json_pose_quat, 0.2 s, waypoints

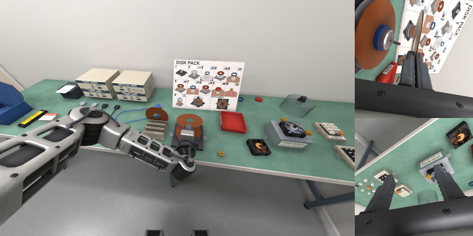R 235 -513 304, 26 -14 -96, 48 88 0, 64. L 463 -52 123, 96 -16 -24, 25 -1 97, 1. Base. Head 0 46. Camera 121 0 534, 70 0 -72, 0 -100 0
{"right": {"position": [0.235, -0.513, 0.304], "rotation": [0.145, 0.246, 0.958, -0.036], "gripper": 0.064}, "left": {"position": [0.463, -0.052, 0.123], "rotation": [0.475, 0.595, 0.518, 0.390], "gripper": 0.001}, "base": [0.000, 0.000, 0.000], "head": [0.000, 0.797]}

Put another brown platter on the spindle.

{"right": {"position": [0.234, -0.513, 0.304]}, "left": {"position": [0.449, -0.052, 0.108], "rotation": [0.502, 0.568, 0.493, 0.427], "gripper": 0.000}}
